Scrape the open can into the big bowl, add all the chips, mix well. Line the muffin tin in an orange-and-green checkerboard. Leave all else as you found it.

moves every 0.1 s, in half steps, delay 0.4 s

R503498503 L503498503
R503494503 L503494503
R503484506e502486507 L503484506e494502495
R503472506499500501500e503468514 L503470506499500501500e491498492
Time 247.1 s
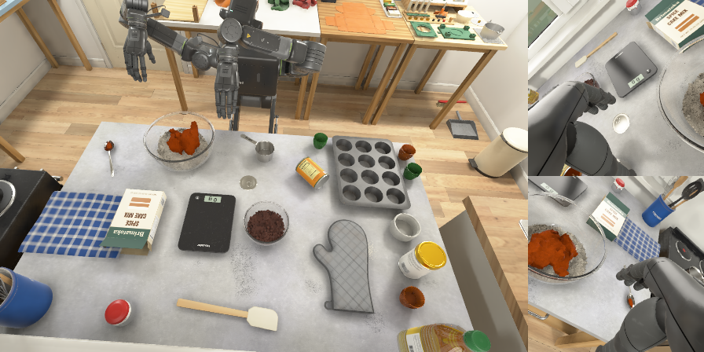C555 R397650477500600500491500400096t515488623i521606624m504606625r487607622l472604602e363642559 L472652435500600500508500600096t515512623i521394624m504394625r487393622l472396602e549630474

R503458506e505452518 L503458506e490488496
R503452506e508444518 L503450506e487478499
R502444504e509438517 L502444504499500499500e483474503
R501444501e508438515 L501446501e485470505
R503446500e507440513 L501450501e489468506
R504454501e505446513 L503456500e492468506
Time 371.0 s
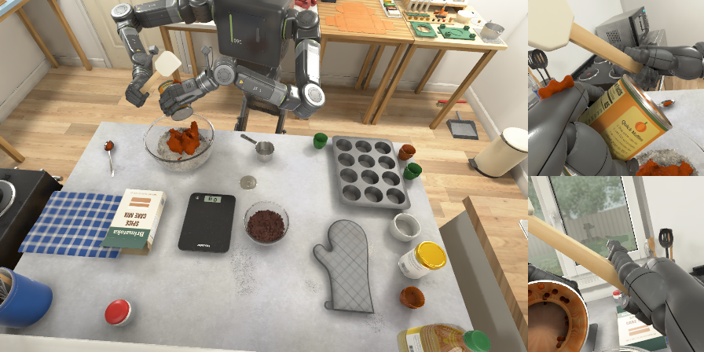C555 R412651426562540432450453427000t565598576i523544558m505545553r487542547l472538545e362638546 L431652430455588515581533549057t517490623i521416624m504419625r488418621l472413609e545648437

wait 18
R474500530501506520500 L515504484480502492500
R446504557498512540500 L526512467459506486500
R427504577497516552500 L533514457447506480500
R431508576499514554500 L533512459447506480500
R431508570500514552500 L531508458448506479500
R435508563500516552500 L529506461448506479500e514472494
R437506556499516551500 L520502464448506479500e505472494
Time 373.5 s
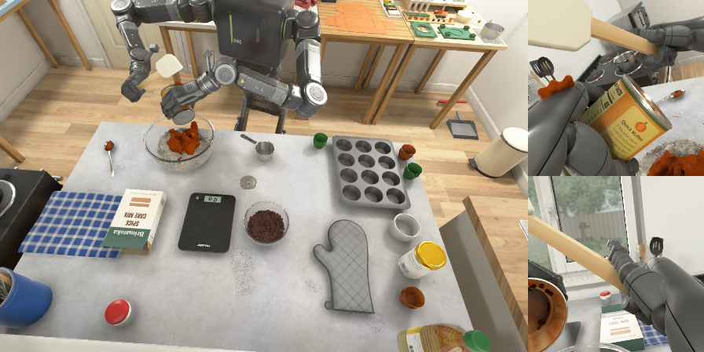C555 R403653435547551428457443430000t565598576i523544558m505545553r487542547l472538545e361633557 L435654424462593497585536539057t517490623i521416624m504419625r488418621l472413609e548646436

R436506553499518551500 L512500470450506477500e497474494
R439506547499520551500 L505496477451506476500e486476495
R440506543499522551500 L502492480450506475500e483476495
R443506537499522548500 L502488483450506475500e481478496
R444508536499522548500 L502486483450506475500e481474496
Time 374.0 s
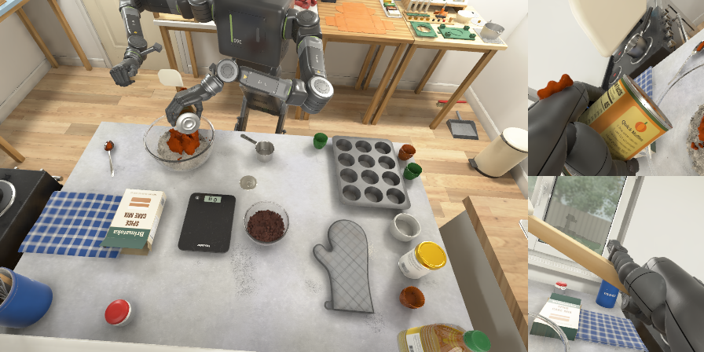C555 R384655450511564424477427435000t565598576i523544558m505545553r487542547l472538545e363626575 L441656413478588457593532519057t517490623i521416624m504419625r488418621l472413609e550640435

R447508533499520548500 L500484486453506475500
R449506531497520547500 L495484487451506473500
R467504521499514530500 L493482493452506472500
R486500509 L493480496452506472500
L490478499454506470500
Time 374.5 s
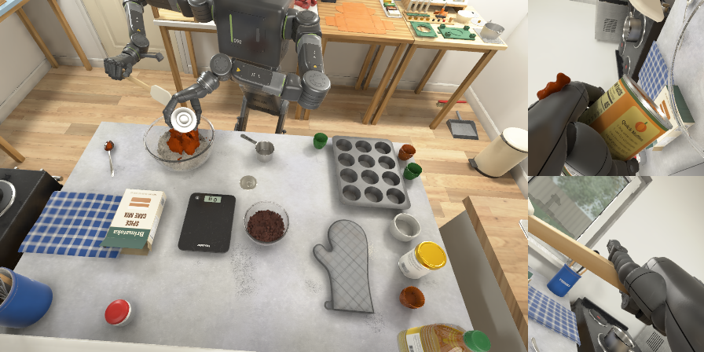C555 R368658460469559426498421438000t565598576i523544558m505545553r487542547l472538545e366624583 L441653407492565425599516503057t517490623i521416624m504419625r488418621l472413609e546633434

L490478502454506470500
L487478505455506469500
L486478509455506469500e463466504
L482478510455506469500e459464505
L483480512458506469500t500460491r500505500l500502500
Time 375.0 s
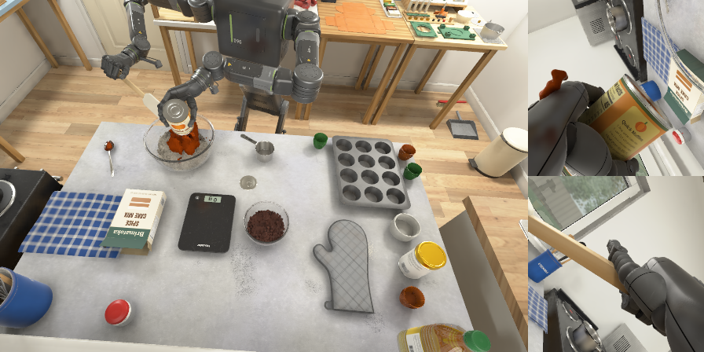C555 R362658462457554428505422438000t565598576i523544558m505545553r487542547l472538545e366624584 L438647405499531405599490496057t517490623i521416624m504419625r488418621l472413609e539627434

L490486507473504480500
hold
Lt501460491l500503501
L504498501
hold
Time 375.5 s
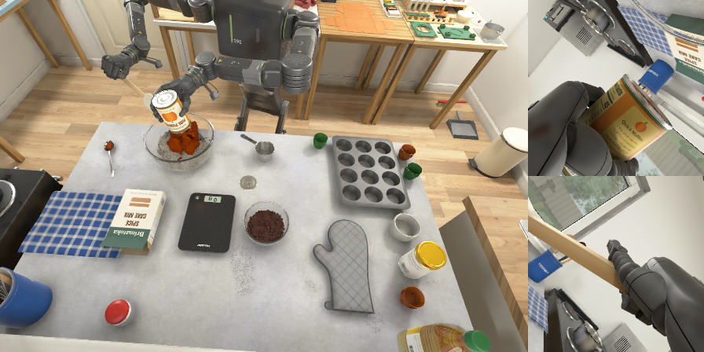C555 R362658462457555428505422438000t565598576i523544558m505545553r487542547l472538545e366624584 L434641407498497400594465499057t517490623i521416624m504419625r487418622l472414609e531620435

hold
hold
L513500498517494514500l500502500
L524504495533488526500
R504496501499500501500 L532506492542484534500
